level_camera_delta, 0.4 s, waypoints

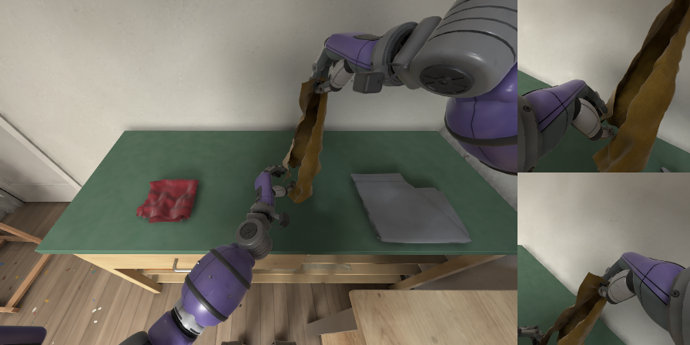R 120 177 369, -14 88 45, -27 -47 84, 0, tips 17 50 121, 24 57 126, 5 50 124, -13 49 122. L 85 449 374, 72 35 60, 50 34 -80, 29, tips 15 -25 125, 21 -69 125, 4 -68 125, -12 -69 121. Base. Head 0 49. Camera 718, 0 75 66, 100 0 0

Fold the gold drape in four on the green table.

R500500500t502520489i496478490m500494497r500500500 L501500500500500500494t500495499i500503500m500503499r500504500 B500500500
